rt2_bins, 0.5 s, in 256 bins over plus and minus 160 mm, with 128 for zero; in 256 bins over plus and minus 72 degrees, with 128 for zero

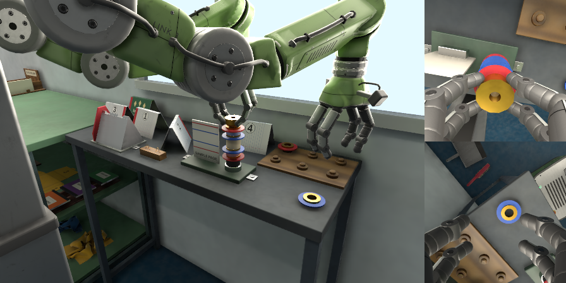R 431 -332 135, 0 0 -100, -85 52 0, 58, tips 19 -37 147, 18 37 147, -18 37 147, -18 -37 147. L 414 -71 151, 0 0 -100, 23 -97 0, 25, tips 19 20 147, 18 -21 147, -18 -21 146, -18 20 146. Base. Camera -160 -495 384, 70 61 -38, 65 -76 -3

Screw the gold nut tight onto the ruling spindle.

0 128 128 128 128 128 128 137 128 128 128 128 128 128 128 128 128 128 128 128 128 128 128 128 128 117 186 128 139 130 128 115 131 128 116 131 128 140 131 128 128 128
